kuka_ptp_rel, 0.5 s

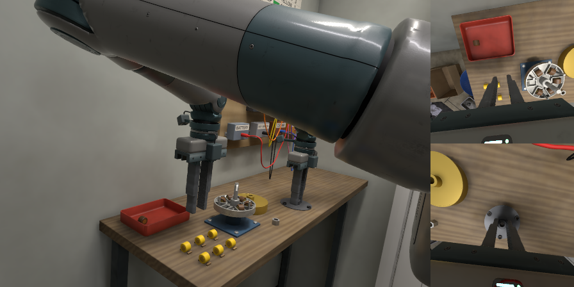R joints 100 69 -111 125 -94 78 -122, 466 -374 16, 0 0 -100, -3 -100 0, 24. L joints 107 19 -111 106 101 -71 81, 552 38 75, 1 1 -100, -2 -100 -1, 27. Torso joints 573. Base. Camera 125 545 349, 60 -78 -18, -78 -62 9

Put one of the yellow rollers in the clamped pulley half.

R: PTP_REL {A1 -0.08, A2 -0.05, A3 -0.03, A4 0.01, A5 -0.09, A6 -0.06, A7 0.07}
R: GRIP(0.0)
L: PTP_REL {A1 -1.40, A2 -1.39, A3 -1.08, A4 2.17, A5 -2.59, A6 1.79, A7 3.96}
SET_torso({t1 0.8})
